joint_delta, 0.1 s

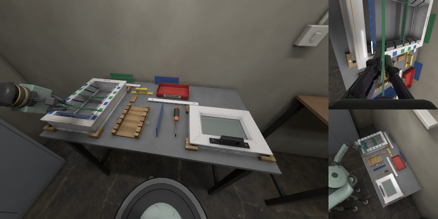R joints -105 86 57 102 77 87 103, 607 372 175, 60 -14 -79, 77 -18 61, 4. Torso joints 575. Base. Head -4 44. Camera 238 -5 488, 72 -5 -70, -7 -100 0

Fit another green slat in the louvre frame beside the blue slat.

R503490499482507487516496 B500500500
